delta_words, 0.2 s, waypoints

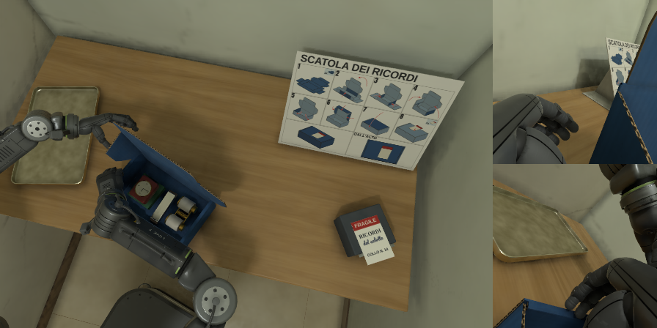R -378 903 254, -9 98 20, -42 -22 88, 26, tips 13 20 104, 18 58 105, 3 59 105, -11 59 102, -23 61 92. L -331 824 364, 70 57 -43, -57 7 -82, 66, tips 13 2 104, 17 -77 105, 4 -77 105, -10 -78 102, -23 -77 91. Base. Camera 1769, -1 94 33, 100 1 0

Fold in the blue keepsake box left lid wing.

R right 1 down 7 tipnear 1 open 1t500500500i500500500m500502502l500500500 L right 13 up 6 near 14 tipnear 1 ccw 1 tipleft 1 close 9t500494500i500505500m500505500r500505500l500505501 B500500500
